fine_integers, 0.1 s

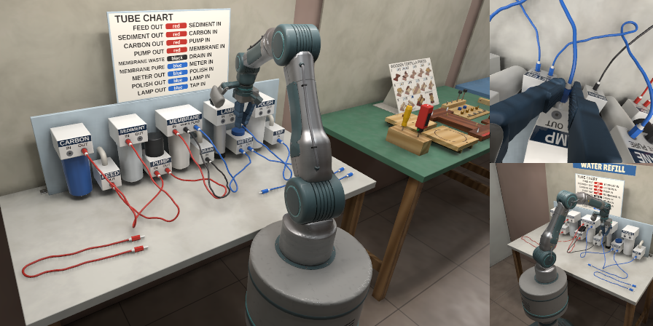R 618 -16 207, 11 4 -99, -27 96 1, 12. Base. Camera -648 506 796, 80 -35 -49, -37 -93 6
61767,-1627,20745,-4115,29969,365,1175,0,0,0

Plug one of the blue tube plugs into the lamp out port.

61949,-1630,20731,-4124,29889,354,811,-5,4,0
